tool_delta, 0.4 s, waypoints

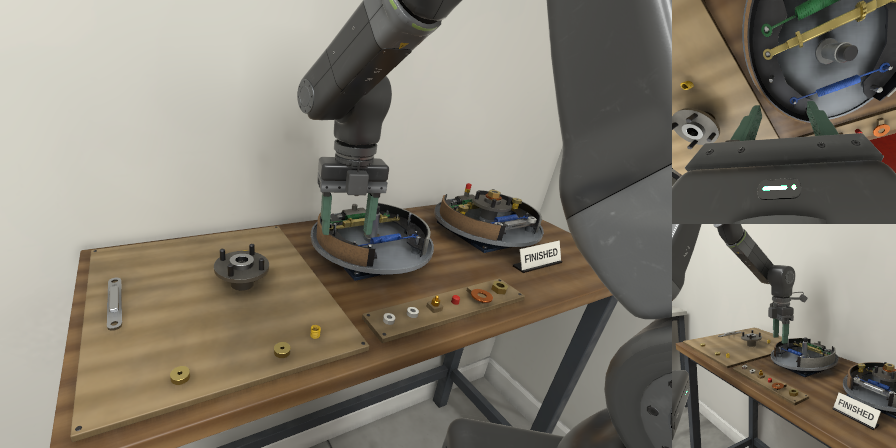R 47 301 619, 1 100 0, 99 -1 17, 66. Base. Camera 386, 4 43 90, 100 -9 0

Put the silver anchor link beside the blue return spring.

R470381499501500548501 B500500499
